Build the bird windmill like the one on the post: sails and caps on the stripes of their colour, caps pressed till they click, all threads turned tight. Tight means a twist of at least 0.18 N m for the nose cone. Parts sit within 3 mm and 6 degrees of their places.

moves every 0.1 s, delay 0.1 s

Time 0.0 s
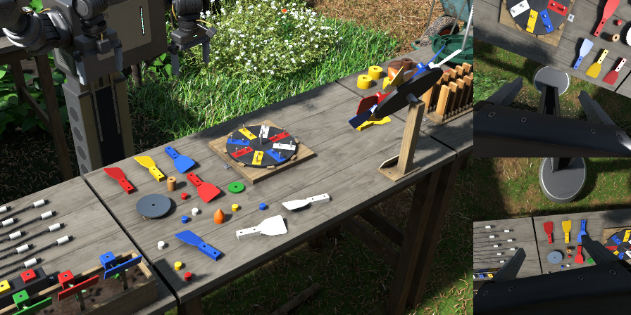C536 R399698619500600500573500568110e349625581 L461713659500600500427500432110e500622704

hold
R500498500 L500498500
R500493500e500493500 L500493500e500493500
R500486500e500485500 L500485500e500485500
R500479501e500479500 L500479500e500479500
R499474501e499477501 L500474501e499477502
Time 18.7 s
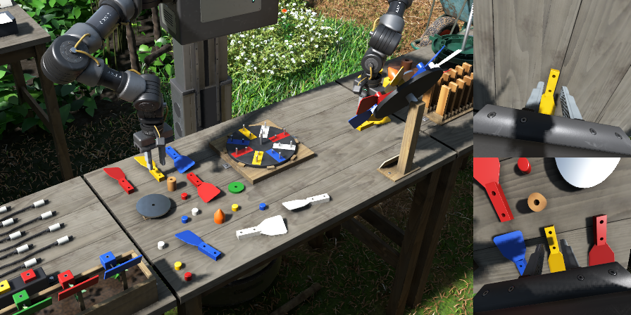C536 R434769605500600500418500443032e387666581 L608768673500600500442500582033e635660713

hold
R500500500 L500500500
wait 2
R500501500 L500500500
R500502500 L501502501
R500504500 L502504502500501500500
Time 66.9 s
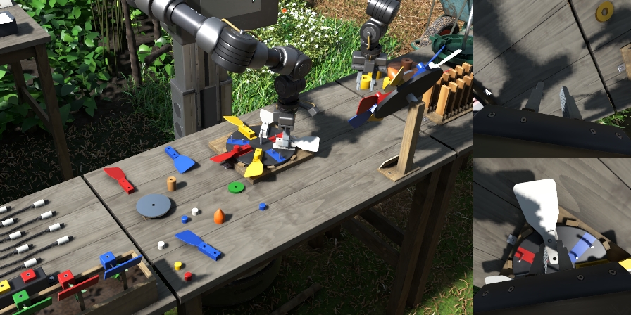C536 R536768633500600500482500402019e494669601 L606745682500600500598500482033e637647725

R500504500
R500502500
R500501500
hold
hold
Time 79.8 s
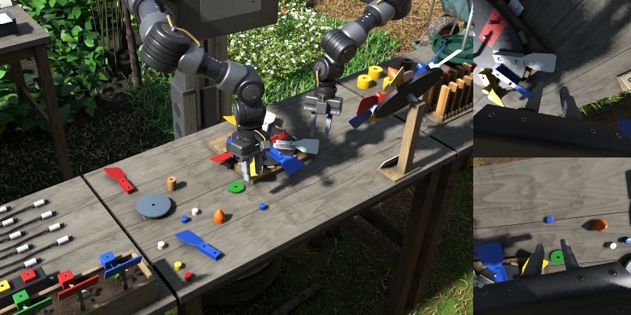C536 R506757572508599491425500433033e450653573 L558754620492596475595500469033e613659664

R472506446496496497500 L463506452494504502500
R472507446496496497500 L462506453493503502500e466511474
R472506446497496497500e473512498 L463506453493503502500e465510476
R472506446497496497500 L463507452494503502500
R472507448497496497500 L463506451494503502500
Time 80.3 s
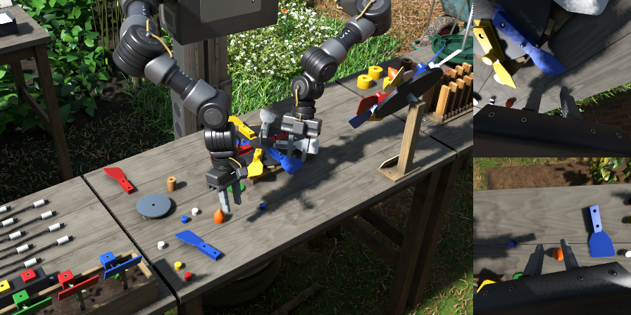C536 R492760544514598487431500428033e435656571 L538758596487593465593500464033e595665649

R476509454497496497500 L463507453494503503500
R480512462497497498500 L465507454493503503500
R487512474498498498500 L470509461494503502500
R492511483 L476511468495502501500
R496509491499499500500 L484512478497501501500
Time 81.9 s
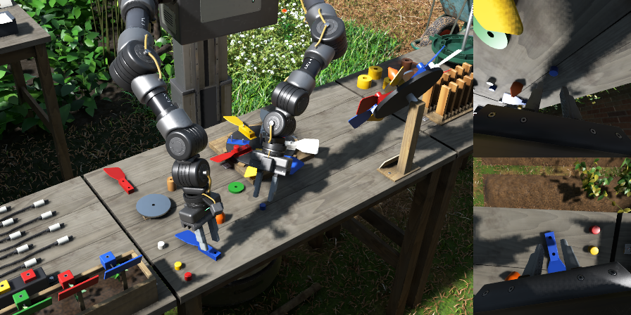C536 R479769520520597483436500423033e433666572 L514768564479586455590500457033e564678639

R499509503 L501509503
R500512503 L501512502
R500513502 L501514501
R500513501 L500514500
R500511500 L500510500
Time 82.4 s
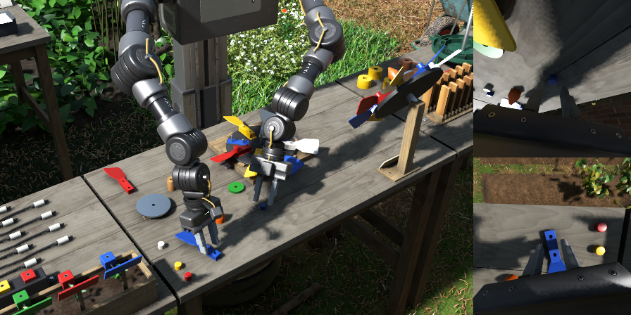C536 R478774521520597483436500424033e433669573 L514773566479587455590500457033e562682640

R500507500 L499506501
L500503501
L500501500
hold
hold
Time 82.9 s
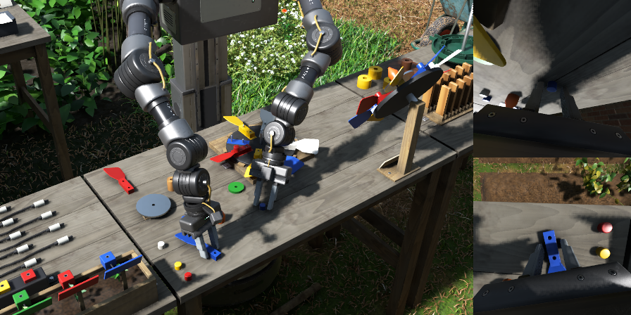C536 R478777521520597483436500424033e435672573 L514777566479586455590500457033e561684641

R500500500
hold
hold
R500500501500500500467 L500500500500500500467
hold
R500500500
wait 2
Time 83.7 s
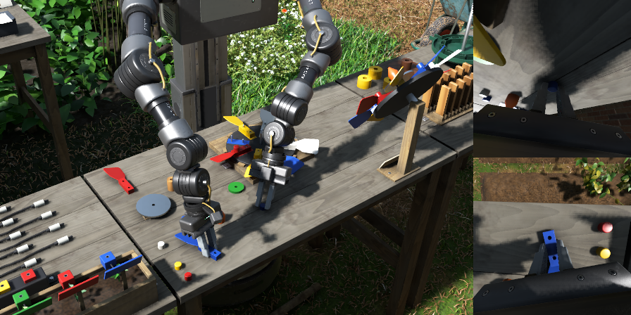C536 R478777521520597483435500424019e435672573 L514777565479587455590500457018e560684640

hold
L500499501
L500496501
L501492500
L501485500
L500479503500502500500
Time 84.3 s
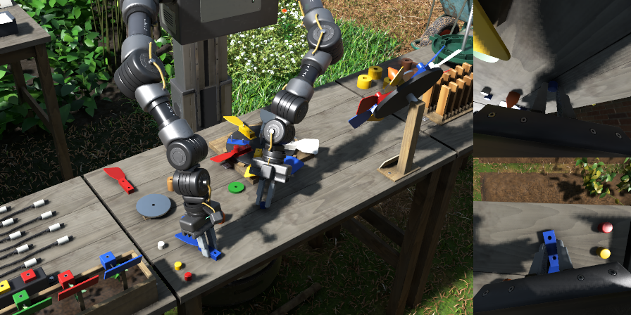C536 R478777521520597483435500424019e435672573 L514774566479587455590500457018e562683640

L502472509500506500500
L505468516501510500500
L508466526501516500500
L510467536500522500500
L512473546500527500500e546468514
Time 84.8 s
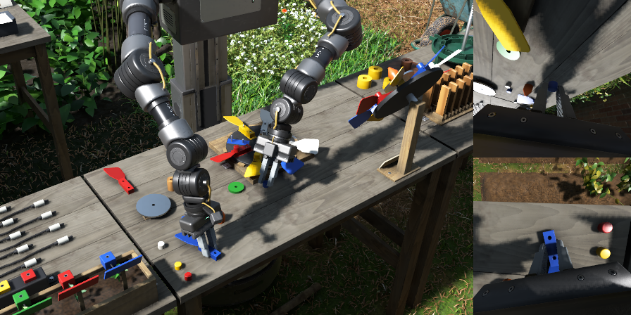C536 R478777521520597483436500424019e435672573 L517759574471587459581499442018e574671640

L514478554501531501500
L516485558501534501500
L517490559501535500500
L516499555501533500500
L514506548501529500500
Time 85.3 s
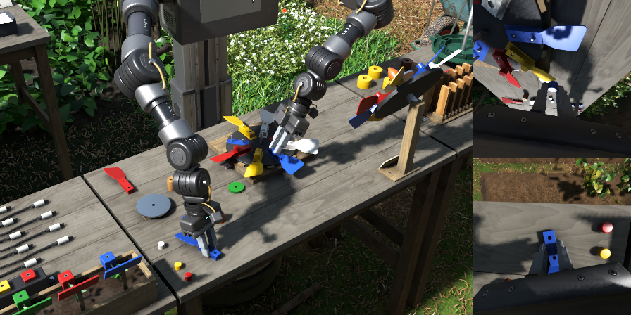C536 R478777521519597483435500424019e435672573 L525750602454587480538499407018e596658649

L511513537501522500500
L508516526501515500500
L504518515501509500500
L502517506
L500513501
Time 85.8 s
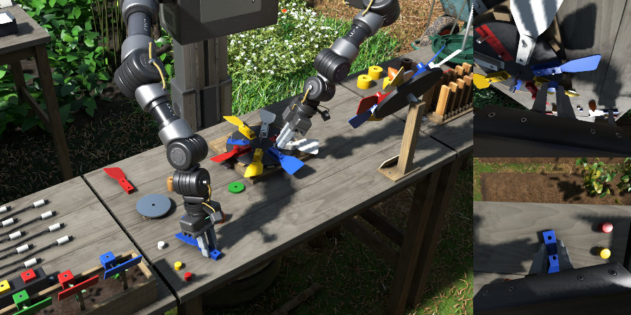C536 R478777521520597483435500424019e435672573 L529757616450587496508500400018e601658653

L500508500
L500504500
hold
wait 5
L500501501
L500503501
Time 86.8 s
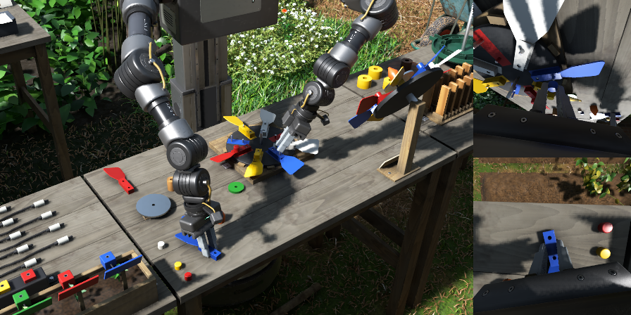C536 R478777521520597483436500424019e435672573 L529760616450587496508500400018e600661653

L500504501
L500504500
L500505500
L500505500
L500505500
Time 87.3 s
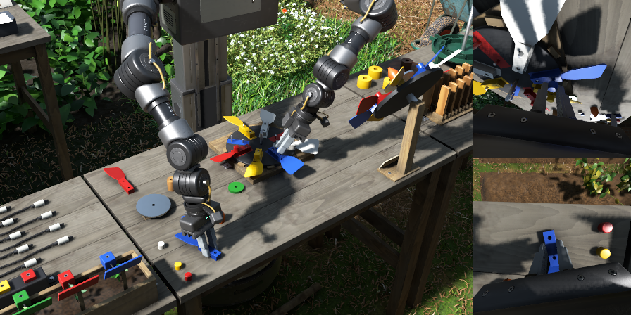C536 R478777521520597483435500424019e435672573 L529762617450587496508500400018e600663653

L500504500
L500504500
L500503500
hold
hold
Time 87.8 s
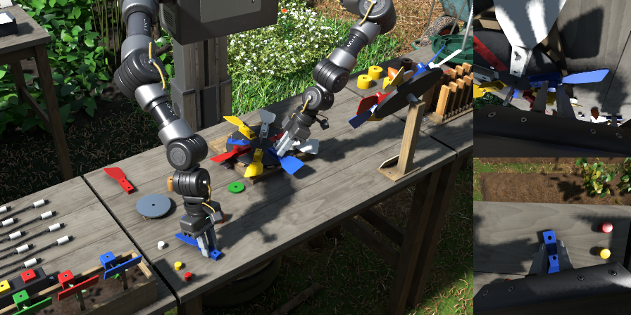C536 R478777521520597483435500424019e435672573 L529764617450587496508500400018e600664653

L500501501500500500514
hold
hold
L500501500
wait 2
R500498500 L500498500
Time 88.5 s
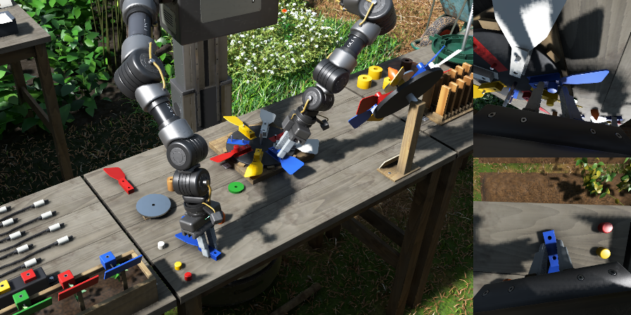C536 R478777521520597483435500424019e435672573 L529765617450587496508500400032e600665653

R500494500 L500495500
R500488501 L500489501
R500482502 L501482501
R501477507 L504477503500499499500e507478503
R502474515500498500500 L509475508500498498500
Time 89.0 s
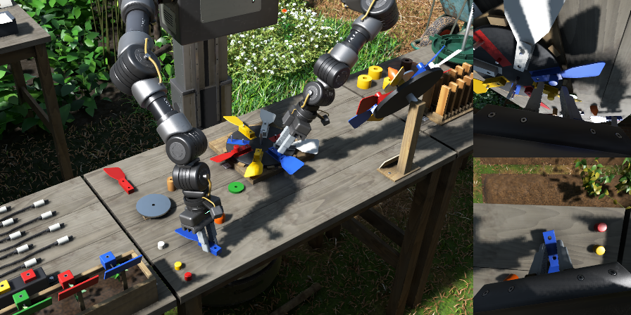C536 R478772521520597483435500424019e433668572 L529759617450587496509500400032e601661653

R504475525500497500500 L517477515500497497500
R505478536501495500500 L526480522501495495500
R508482547501494500500 L534485529501493494500
R509486555501493500500e484483499 L540489535501491493500e530485530
R509489560500493500500 L545493538502491491500e532492537
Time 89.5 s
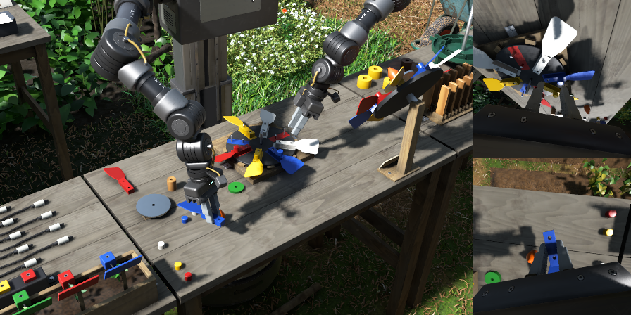C536 R481761539521597485442500419019e422657571 L542749627458591492518500402032e610650661

R510490562500492500500e494493500 L547493539503491491500e529491538
R510490562501492500500e498494500 L547494540503490491500e527494541
R510490561501492500500e505493499 L546494540503490491500e526497544
R509490562501492500500e512495499 L547494540504490491500e524495544
R510490562501492500500e518496499 L547494540504490492500e520495545
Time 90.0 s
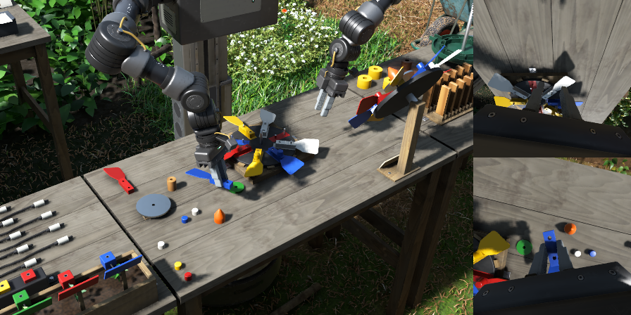C536 R486755571523597487453500412019e420652571 L566745648475596490535500406032e626646682

R510491562501492500500 L547494540504490491500e518497547
R510493562500492500500 L548494541504490491500
R509494562500492501500 L547494540505491492500e513501551
R510495562500492501500 L546494540505491492500
R510498562501492500500 L542497536505491493500
